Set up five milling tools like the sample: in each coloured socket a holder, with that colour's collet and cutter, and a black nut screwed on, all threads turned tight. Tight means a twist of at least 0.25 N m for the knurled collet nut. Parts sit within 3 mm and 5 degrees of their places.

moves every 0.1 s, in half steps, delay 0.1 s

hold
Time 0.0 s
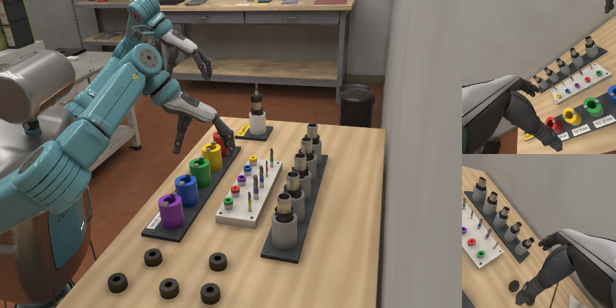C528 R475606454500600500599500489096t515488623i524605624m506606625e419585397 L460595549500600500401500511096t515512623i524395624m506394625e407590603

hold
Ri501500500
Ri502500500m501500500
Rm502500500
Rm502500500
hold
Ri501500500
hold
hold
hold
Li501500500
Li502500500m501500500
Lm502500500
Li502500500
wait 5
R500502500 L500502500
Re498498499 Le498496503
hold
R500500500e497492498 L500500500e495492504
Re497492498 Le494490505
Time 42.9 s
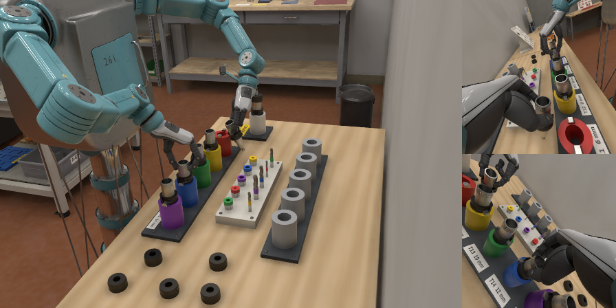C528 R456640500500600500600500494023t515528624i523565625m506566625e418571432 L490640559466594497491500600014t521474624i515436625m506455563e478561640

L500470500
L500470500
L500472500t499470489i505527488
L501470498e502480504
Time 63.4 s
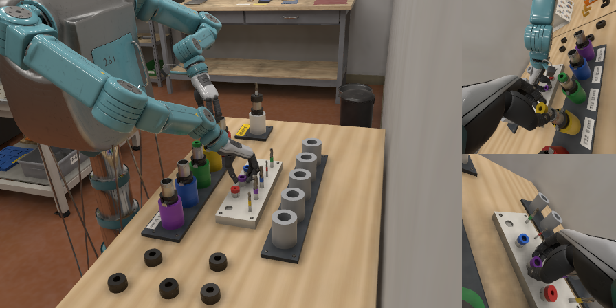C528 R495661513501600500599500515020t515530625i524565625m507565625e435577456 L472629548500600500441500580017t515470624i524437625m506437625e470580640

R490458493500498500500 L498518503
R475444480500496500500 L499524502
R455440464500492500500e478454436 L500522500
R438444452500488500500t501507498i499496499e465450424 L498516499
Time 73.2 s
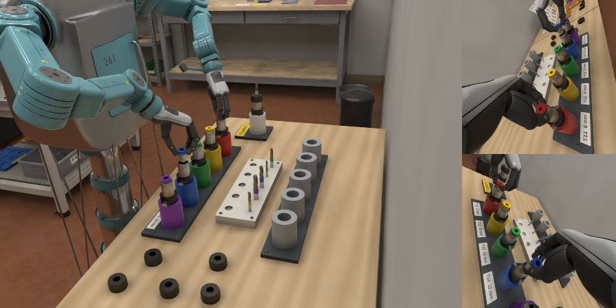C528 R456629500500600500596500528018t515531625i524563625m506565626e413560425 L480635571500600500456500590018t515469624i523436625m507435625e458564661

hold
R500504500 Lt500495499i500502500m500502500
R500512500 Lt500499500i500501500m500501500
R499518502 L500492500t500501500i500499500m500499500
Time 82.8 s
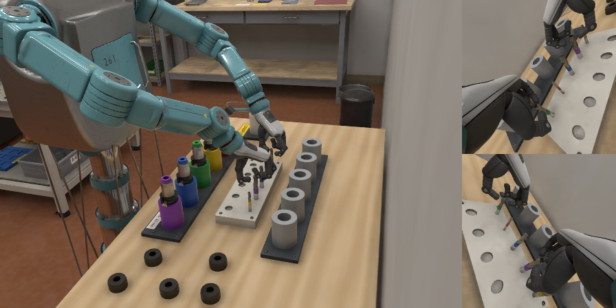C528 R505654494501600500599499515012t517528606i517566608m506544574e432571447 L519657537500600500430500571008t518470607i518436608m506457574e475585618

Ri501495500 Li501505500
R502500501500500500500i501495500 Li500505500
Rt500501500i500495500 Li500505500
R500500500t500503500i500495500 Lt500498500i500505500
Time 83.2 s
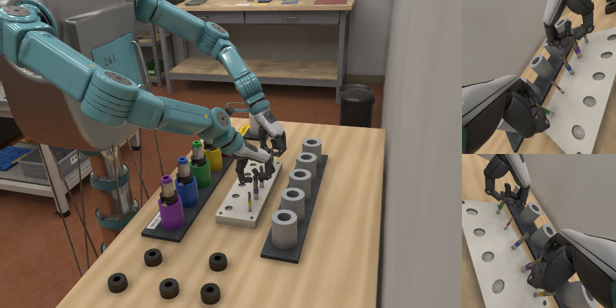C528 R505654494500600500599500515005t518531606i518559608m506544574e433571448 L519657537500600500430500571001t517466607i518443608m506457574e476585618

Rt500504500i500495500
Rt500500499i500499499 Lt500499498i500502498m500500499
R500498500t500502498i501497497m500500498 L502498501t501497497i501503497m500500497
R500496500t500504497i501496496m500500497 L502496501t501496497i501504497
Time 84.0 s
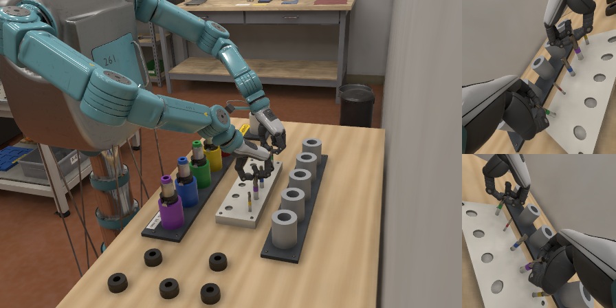C528 R505650494500600500599500515003t518534606i519558608m506544570e432568445 L519653537500600500430500571000t518466606i519445608m506456570e477583620

R456418496500486500500m500500497e478440448 L466430489500504500500m500500497
R437410495500480500500 L444426478502508501500
R421414494501476503500m500500497 L429428473502510501500i501505497m500500497
R417416493501474503500 L421430470500510500500
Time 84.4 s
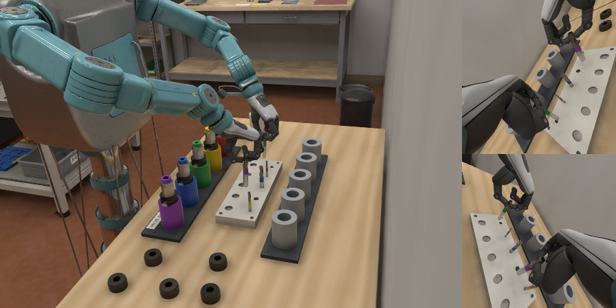C528 R493631493501600500596499527002t518534606i518558608m506544566e426556433 L509637533500600500434500575000t517465606i519445608m506456566e478579622

R420422496499474502500m500500497 L418432470500510500500t501495498m500500497
R433436498499478502500e456448465 L423434471500510500500e513482485
R451454497501484503500e469460478 L431440474502508501500
R471470499502490501500m500501499e477474484 L446454480502506501500m500499499
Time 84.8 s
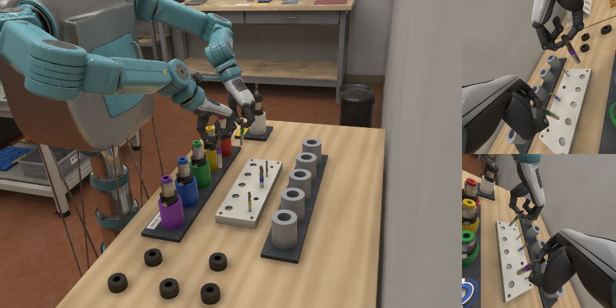C528 R479617492501600500591500542002t518534606i518558608m506544564e416546425 L493623527500600500439500579000t518465606i519445608m507456563e480576620

R486484500502494501500 L461468485
R493494500 L475480490499504502500
L486488495
hold
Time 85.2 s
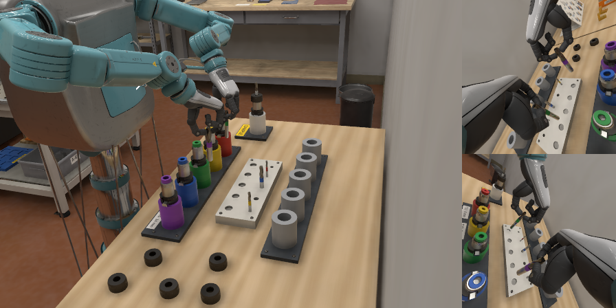C528 R476615492500600500590500544003t518534606i518558608m506545563e414544424 L487618525500600500441500581000t518465606i519445608m506455563e482575617

hold
hold
L482500497
L461500497
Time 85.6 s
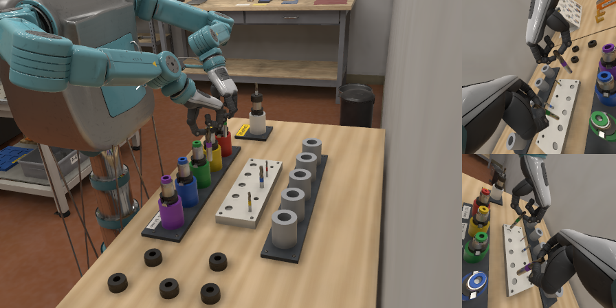C528 R477615492500600500590500544003t518534606i518558608m506545563e414544424 L484618524500600499441500581000t518465606i519445608m506455563e481575617

L436502497
L421502494
L426502495
L443500494
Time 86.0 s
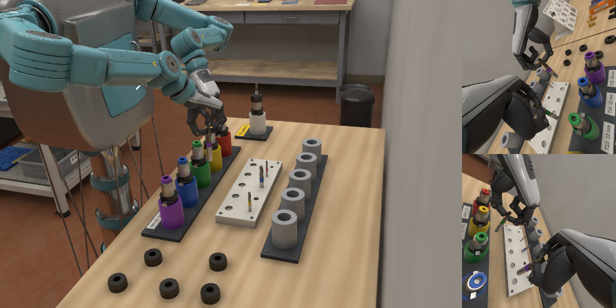C528 R476615492500600500590500544003t518534606i518558608m506545563e415544424 L469618523500600499441501581000t518465606i519445608m506455563e480580613

L465502498
L481502499502500501500e501500488
L493502500
L498504499
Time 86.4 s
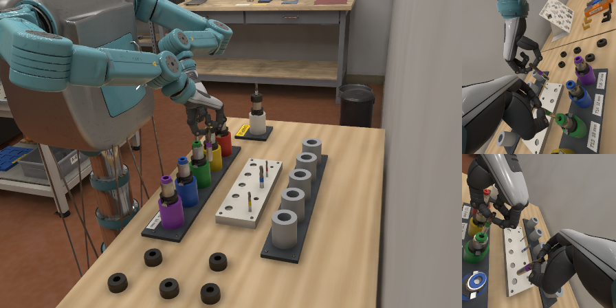C528 R477615492500600500590500544003t518534606i518558608m506545563e415544424 L466619523500600500441500580000t518465606i519445608m506455563e480581610

L498508499
L500510500
L500512500
L500514500
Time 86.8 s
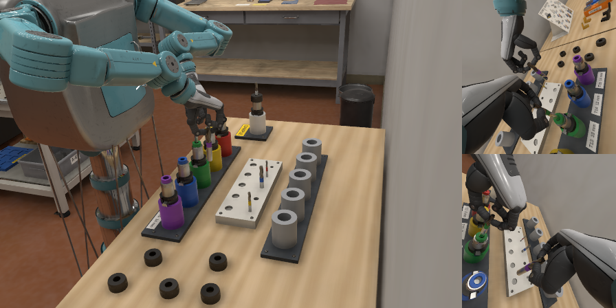C528 R476615492500600500590500544003t518534606i518558608m506545563e415544424 L466621523499600500441500581000t518465606i519445608m506455563e479582610

hold
hold
hold
R486500493 L499510504
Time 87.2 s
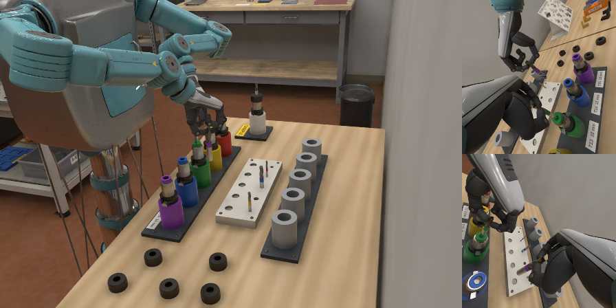C528 R476615492500600500590500544003t518534606i518558608m506545563e415544424 L466622523500600500441500581000t518465606i519445608m506455563e479582610

R468500483 L497520508
R444500468 L495526507
R426500459 L498526503
R415502453 L499520502
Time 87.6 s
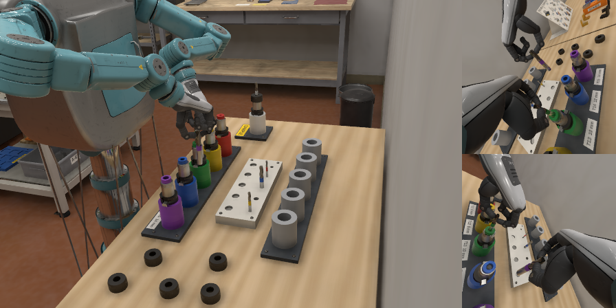C528 R466615486500600500590499544003t518534606i518558608m506545563e403545419 L465627524499600500441500581000t518465606i519445608m506455563e477585612

R417504455 L500512500t501496499
R433502463 L500506500t500499499i500502499
R452500474 Lt500501500i500499500
R471500485 L500498500t500501500i500498500
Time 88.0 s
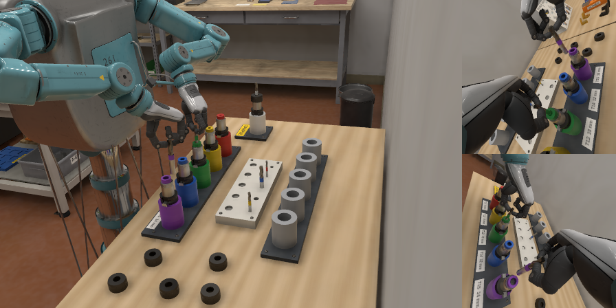C528 R451616477501600500590499544003t518534606i518558608m506545563e384546414 L465628524500600500441500581001t518466607i519444608m506455563e477585613

R484502491 L500494500i501500500
L500480500i500499500
R498504499 L500466500t500504500i500497499
R500508500 L501448498t499508500i498490499m500501505e518474488
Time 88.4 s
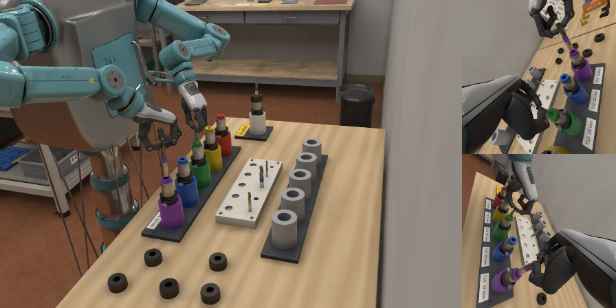C528 R449617476500600500590500544003t518534606i518558608m506545563e381546414 L465623524499600500441500581005t518469607i519442608m506455563e478584612

R500512500 L505440496t500506501i499492500m500501506e521468483
R500512500e509498501 L516452480500498500500t500501500i499495500m500500507e517474475
R500512500 L529478462500496500500m500500506e510484465
L543508445500494500500m500500505
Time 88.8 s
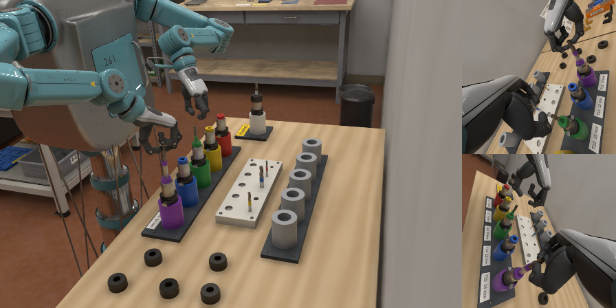C528 R449619476500600500590500544003t518534606i518558608m506545563e383546414 L470615518500600500439500579011t518472607i518435608m506456571e481579607

L551532433500494500500
R500500500 L556546430500494500500m500500502
L556554430498494499500
L556558430498494499500
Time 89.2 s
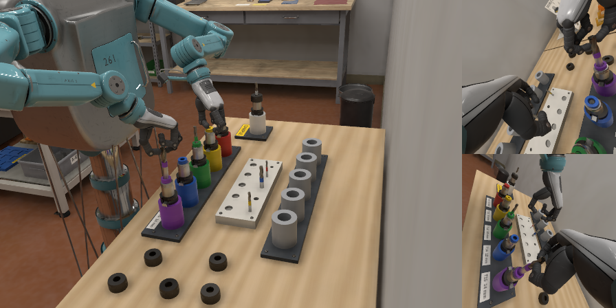C528 R449620476500600500590500544003t518534606i518558608m506545563e383546414 L480624505499600500436499577010t518471607i518435608m506457574e480581596

L556558430498494499500
L556558430498494499500
L555558431499494497500e479502429
L554560433499494497500
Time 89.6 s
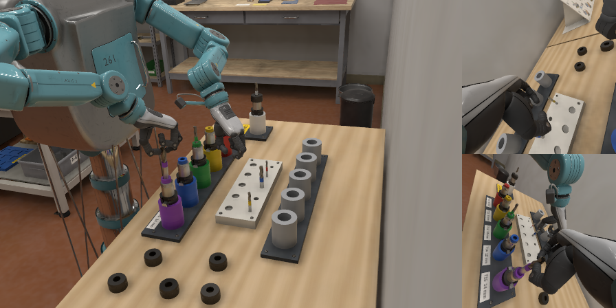C528 R449620476500600500590500544003t518534606i518558608m506545563e383546414 L493637489499600501432499574010t518471607i518435608m506456574e476583582

L549564437498494499500e470494421
L535570454e468496434
L523570474497498498500e468506451
L510562490
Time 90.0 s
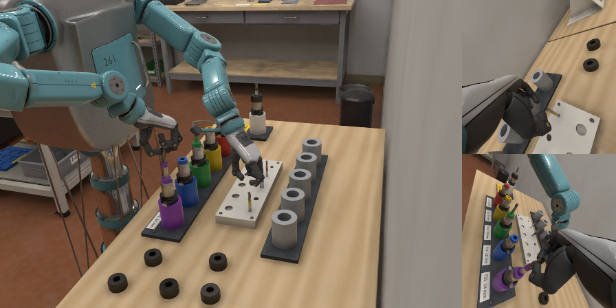C528 R449619476500600500590500544003t518534606i518558608m506545563e383546414 L500652481499600500430499572010t518471607i518435608m506456574e469582567

L504548498
L500532500
L500518500
L500508500
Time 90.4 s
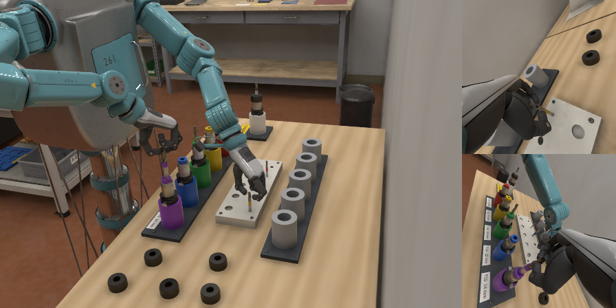C528 R449620476500600500590500544003t518534606i518558608m506545563e383546414 L500657480500600500430500572010t518471607i518435608m506456574e465584565

hold
hold
R498510499 L500504500t500497500i500503500
R495520497 L502506501t500495500i500505500
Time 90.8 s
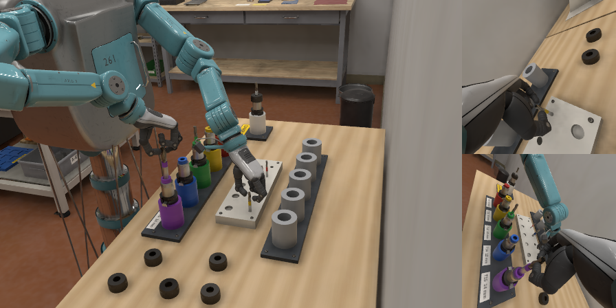C528 R449621476500600500590500544003t518534606i518558608m506545563e383546414 L500658480500600500430500572009t518470607i518436608m506456574e465585564

R495526497
R497526498 Li501505500
R500520500 Li501505500
R500512500t501502499i501495497 Lt500499500i501505500
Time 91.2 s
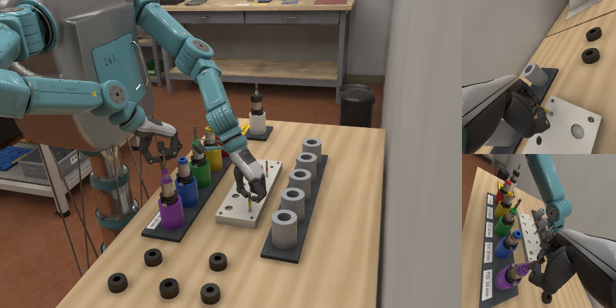C528 R449626476500600500590500544003t518534606i518558608m506545563e383549414 L500658480500600500430500572002t518466607i519442608m507456574e465585564

Rt500501500i500498499 Lt500498500i500505500
Rt500499500i500501500 Lt500497500i500505500
Ri500502500 Lt500500499i500501500
Rt500498500i500502500 Lt500499498i500501498
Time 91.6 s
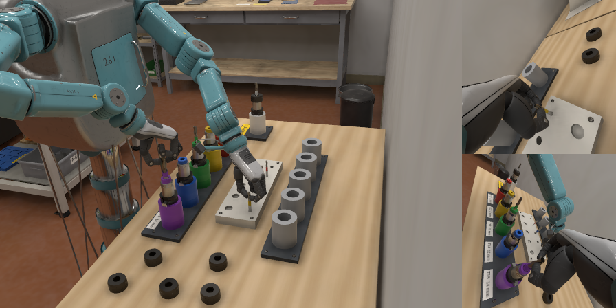C528 R449626476500600500590500544005t518532607i518560609m506545563e383549414 L500658480500600500430500572000t518466607i519445608m507456574e465585564

Rt500497501i500502500 Lt501497497i501503497m500500497
Rt499494501i499507499m500500502 Lt501496497i501504497
Rt499495499i499506499m500499506 Lt501495498i501505498m500500497
Rt499498499m500500506 Lt500496499m500500497
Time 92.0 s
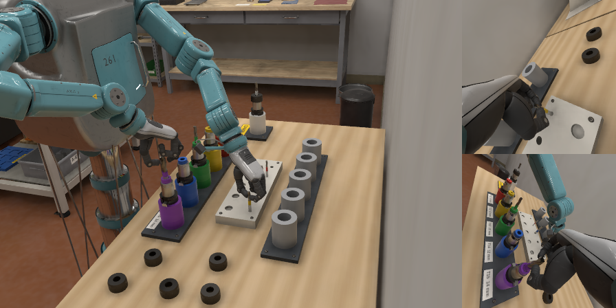C528 R449626476500600500590500544013t517527607i517566608m506544567e383549414 L500658480500600500430500572000t518465605i519446607m507456571e465585564

Rm500500506 Lm500500497
Rt500501500m500500506 Lm500500497
R500498500 Lm500500497
R500494500 L500498500
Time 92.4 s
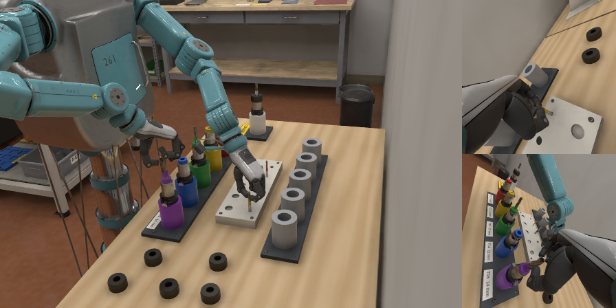C528 R449626476500600500590500544013t517527606i517566608m506544573e383549414 L500658480500600500430500572000t518465606i519446607m507456567e465585564

R500482500 L500494500m500500497
R500468500m500500501 L500488500
R500450500 L499478502m500500497
R501442496 L499466504
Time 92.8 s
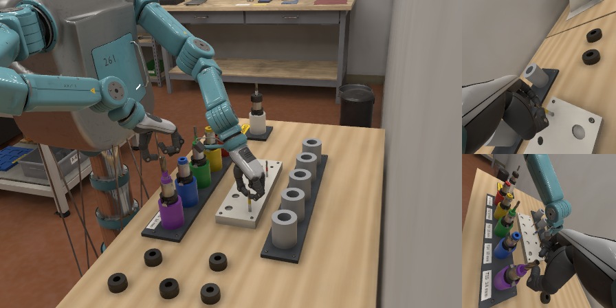C528 R449619476500600500590500544013t517527606i517566608m506544574e381546414 L500656480500600500430500572000t518465606i519446607m507456564e466584565

R505458482 L496448517
R510482465 L490436535502502501500m500499499
R516506443 L482436558502506501500e552482580
R521522424 L476440576500508500500
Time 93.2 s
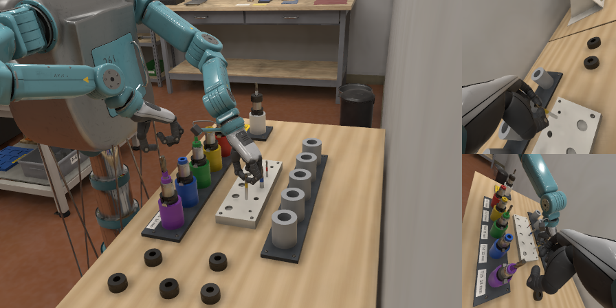C528 R451614469500600500590500544013t517528606i517566608m506544574e376544413 L498643487500600500432500573000t518465606i519446607m507455563e474582577

R524532412 L472442585500508500500
R525534408 L473442588502508501500
R524534409 L473444588502508501500
R521530417 L474448587502508501500
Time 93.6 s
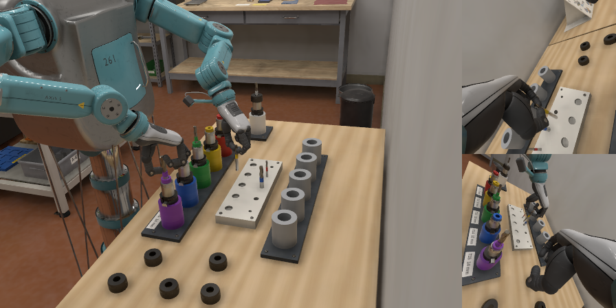C528 R456621450500600501590500544013t517528606i517566608m506544574e374545413 L492631506501600499436501577000t518465606i519446607m507455563e481578598

R517524437 L475450582502508501500e515470581
R512516455 L477452574503506502500e511468571
R508510471 L481464560503506502500e506474555
R504506483 L486474541
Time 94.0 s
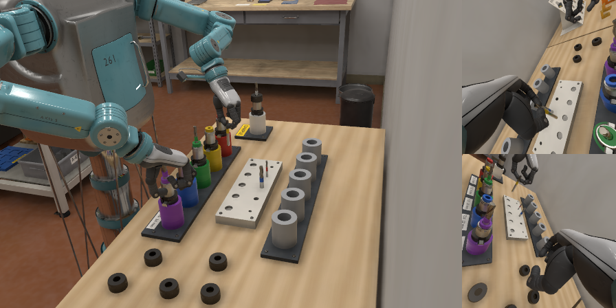C528 R459625439500600501590500544013t517528606i517566608m506544574e375546413 L487621522500600500440500580000t518465606i519446607m507455563e483573613

L492484526
L495492514
L498496506499502502500
hold
